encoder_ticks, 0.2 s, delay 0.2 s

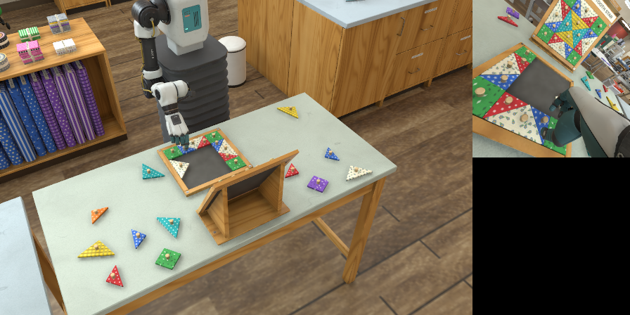R joints 1 6 122 1 -85 9, 424 -261 50, 0 0 -100, 99 -11 0, 23, tips 15 21 125, 15 74 125, 6 45 70, -10 41 63, -22 40 57. Torso joints 403. Base. Camera 1671 -756 1182, -63 38 -68, 53 85 -2
2057,2112,3431,2055,1082,2146,23,15,21,125,15,74,125,6,45,70,-10,41,63,-22,40,57,403,0,0,2048

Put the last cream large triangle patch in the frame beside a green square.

2077,2114,3456,2058,1037,2146,23,15,21,124,15,73,125,6,44,74,-10,41,65,-21,39,59,403,0,0,2048
